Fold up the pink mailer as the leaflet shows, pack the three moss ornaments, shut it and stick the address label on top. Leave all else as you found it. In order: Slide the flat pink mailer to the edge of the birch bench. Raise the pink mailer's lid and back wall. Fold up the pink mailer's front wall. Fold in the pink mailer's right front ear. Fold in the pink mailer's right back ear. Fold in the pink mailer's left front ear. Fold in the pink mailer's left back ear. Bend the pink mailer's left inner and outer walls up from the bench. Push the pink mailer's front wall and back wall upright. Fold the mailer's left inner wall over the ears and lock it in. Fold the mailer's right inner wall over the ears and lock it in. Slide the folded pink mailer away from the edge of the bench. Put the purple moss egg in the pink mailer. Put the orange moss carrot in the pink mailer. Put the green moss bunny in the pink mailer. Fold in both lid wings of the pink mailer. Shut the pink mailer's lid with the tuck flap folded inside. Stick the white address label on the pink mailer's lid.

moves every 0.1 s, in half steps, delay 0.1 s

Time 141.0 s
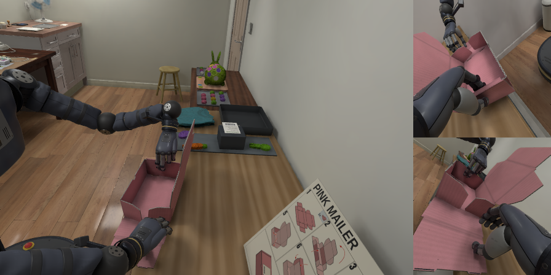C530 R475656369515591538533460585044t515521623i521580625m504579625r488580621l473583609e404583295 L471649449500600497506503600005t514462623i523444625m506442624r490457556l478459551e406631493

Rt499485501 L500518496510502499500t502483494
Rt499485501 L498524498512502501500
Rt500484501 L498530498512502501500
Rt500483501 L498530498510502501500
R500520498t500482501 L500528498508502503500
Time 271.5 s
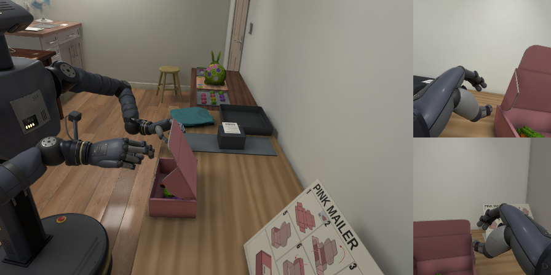C530 R467600397571555545570439463031t515524624i524570626m507570625r490540566l479539559e375605317 L482631472566534433432565466039t515480624i523426625m507427625r490460566l478461560e401617567

R522462564468486506500e574450535 L538500503524526496500
R522462566468486506500e572442539 L538502499526526496500t500502500i500498500m500498500
R520462565467486508500 L536504494526524496500i500499500
R518466561469486508500 L535504490524524496500t500502500i500499500m500498500
R512478537482490505500 L531504488520522495500i500499500
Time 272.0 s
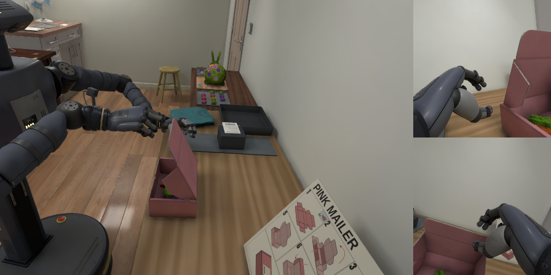C530 R472590415561572533578437494031t515524624i524570626m507570625r490540566l479539559e395592327 L493631473551549429431572500044t515482624i524424625m507424625r490460566l478461560e403612568

L525502484518520495500e506544476
L523504486516518495500t500501500i500498500m500499500e494580464
L529508492518518497500e494602445
L532510496520518497500i500499500e508578440
L536512496522520495500t500502500i500499500m500499500e527532450
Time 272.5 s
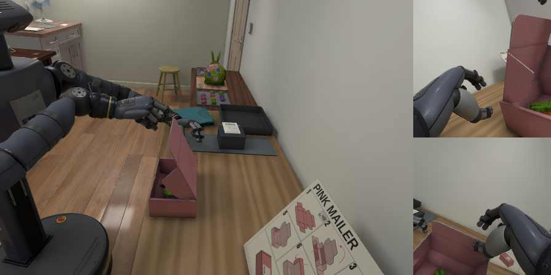C530 R474587419558576530579439502031t515524624i524570626m507570625r490540566l479539559e399588331 L500633469539560430437573527047t515484624i524422625m507422625r490460566l478461560e405627559

R500500500 L535504488524524494500t500501500e543504455
L533504482524526494500t501502500i500498500m500498500
L533506480524526496500t501501500i500499500m500499500
L530508478526526496500t500502500i500498500m500498500
L524508476526524494500t500501500i500499500m500499500
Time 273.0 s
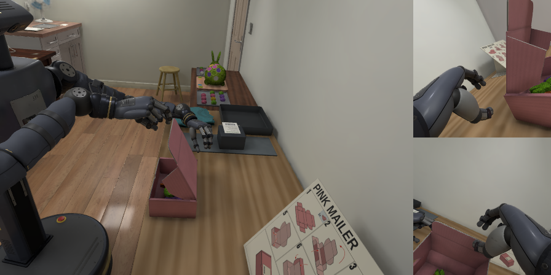C530 R474587419558576530579439502031t515524624i524570626m507570625r490540566l479539559e399588331 L509636466527574438449566556050t515485624i524420625m507421625r490460566l478461560e416630545

L516508473524524494500t500502500i500498500m500498500
L512510469524526496500t500501500i500499500m500499500
L508512466526526496500t500502500i500498500m500498500
L505512462526524494500t500501500i500499500m499500500
L503512460524524494500t500503500i500498500m499498500
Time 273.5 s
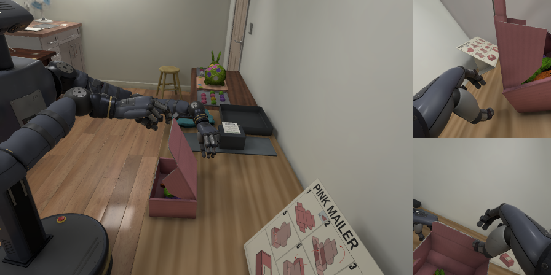C530 R474587419558576530579439502031t515524624i524570626m507570625r490540566l479539559e399588331 L514640459517586452469551580054t515487624i524419625m507419625r490460566l478461560e429622532

L503512458524524496500t500501500i500499500m500499500
L501514450526524496500t500503500i500498500m500497500
L498516436524524494500
L495514420518518495500
L494512409510510499500
